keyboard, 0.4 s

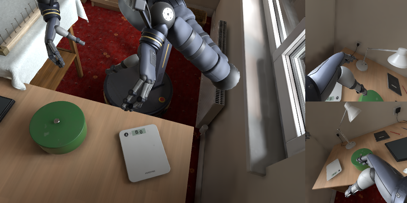R -226 594 570, 75 56 -34, -48 12 -87, 96, tips 15 -12 123, 21 106 124, 4 106 125, -13 107 122, -28 104 102. L -32 446 319, -72 61 -34, -45 -4 89, 96, tips 15 12 123, 21 -106 124, 4 -106 125, -13 -107 122, -28 -104 102. Camera 842, 12 84 53, 99 -14 0

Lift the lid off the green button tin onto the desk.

R> f32 L> f32
